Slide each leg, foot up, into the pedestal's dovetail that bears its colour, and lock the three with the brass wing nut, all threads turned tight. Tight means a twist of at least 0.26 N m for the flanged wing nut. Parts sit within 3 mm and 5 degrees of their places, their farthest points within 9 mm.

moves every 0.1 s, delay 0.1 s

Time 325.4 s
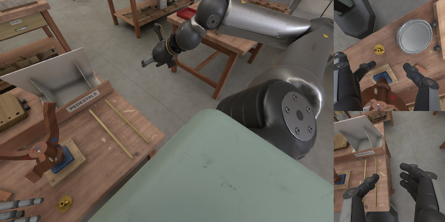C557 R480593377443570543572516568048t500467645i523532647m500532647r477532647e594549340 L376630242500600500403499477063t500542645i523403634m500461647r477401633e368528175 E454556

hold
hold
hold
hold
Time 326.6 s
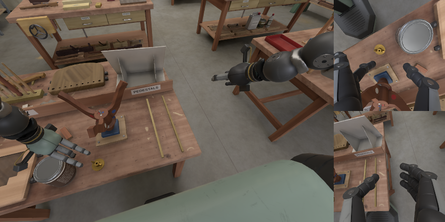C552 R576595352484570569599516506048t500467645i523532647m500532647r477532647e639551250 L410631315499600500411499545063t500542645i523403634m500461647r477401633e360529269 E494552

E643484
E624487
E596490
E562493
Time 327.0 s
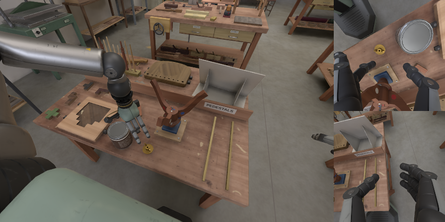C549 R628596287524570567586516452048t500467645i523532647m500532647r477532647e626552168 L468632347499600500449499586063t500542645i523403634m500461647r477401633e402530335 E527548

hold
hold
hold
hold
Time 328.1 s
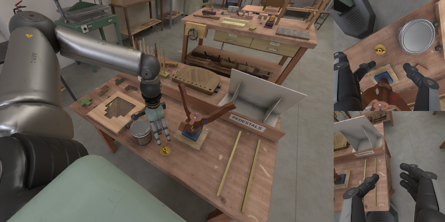C548 R634596272531570564580516442048t500467645i523532647m500532647r477532647e619552153 L483636348499600501459499591063t500542645i523403634m500461647r477401633e417533346 E533548

L515539488e524526513
L516543487500500500500e527530512
L515542487
L513538490
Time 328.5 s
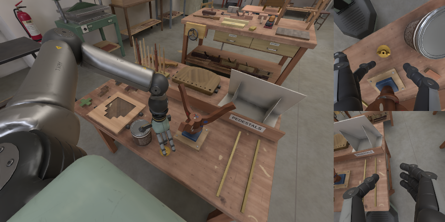C548 R634597272531570564580516442048t500467645i523532647m500532647r477532647e619552153 L489654343499600500459500591063t500542645i523403634m500461647r477401633e429545351 E533548

L507532494500500500500
L502528497
L500524499
L498523499
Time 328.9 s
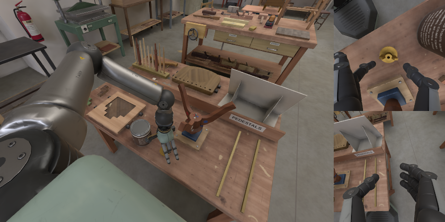C548 R634596272531570564580516442048t500467645i523532647m500532647r477532647e618552153 L492668340498600499459500591063t500542645i523403634m500461647r477401633e434553353 E533548

L498520500e499519499
L499517500e498517499
L499512500
L500505500
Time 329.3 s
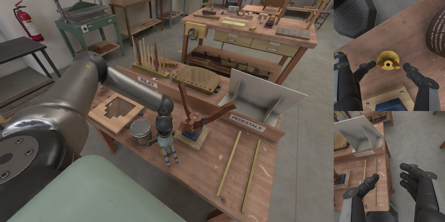C548 R634596272531570564580516442048t500467645i523532647m500532647r477532647e619552153 L492676340499600499459500591063t500542645i523403634m500461647r477401633e435559352 E533548

L499502499
hold
hold
hold
L499499498
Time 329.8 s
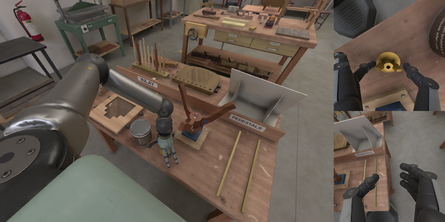C548 R634596272531570564580516442048t500467645i523532647m500532647r477532647e619552153 L492677340499600500459500591063t500542645i523403634m500461647r477401633e435559352 E533548

L500499497501501499500
hold
hold
hold
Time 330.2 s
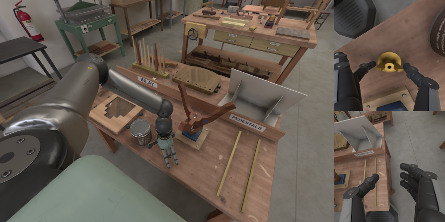C548 R634596272531570564580516442048t500467645i523532647m500532647r477532647e619552153 L493677340500600500460499592063t500542645i523403634m500461647r477401633e435559352 E533548

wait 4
Lt500497500m500504500
Lt500495500m500505500
Lm500505500
Lt500495500m500505500
Lt500495500m500505500
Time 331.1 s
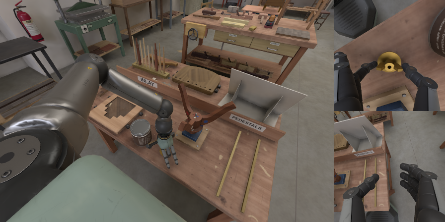C548 R634596272531570564580516442048t500467645i523532647m500532647r477532647e619552153 L493677340500600500460500592054t500537645i523403634m500466647r477401633e435559352 E533548

Lt500495500m500505500
Lt500495500m500505500
Lt500499500m500501500
Lt500488497i500496497m500519494r500498498
Lt500475492i500499499m500537485r500501500
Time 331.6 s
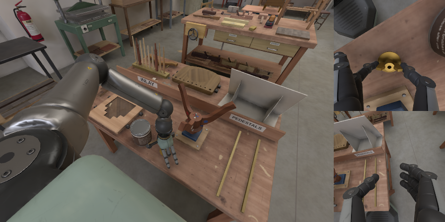C548 R634596272531570564580516442048t500467645i523532647m500532647r477532647e619552153 L493677340500600500460500592046t500533645i523402633m500470647r477402633e435559352 E533548

Lt500466487i500503502m500548475r500503503
Li500507505r500504503
L500498499t500466487i500506505m500547475r500504503
L500496499i500507505r500504503
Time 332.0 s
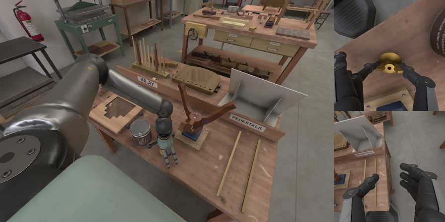C548 R634596272531570564580516442048t500467645i523532647m500532647r477532647e619552153 L493677339500600500460500592041t500531644i523406636m500472646r477407637e435559352 E533548

L499491500t500467487i500507504r500505503
L499484500
L499477499i500505503r500502501
L499472499i500507504r500504502
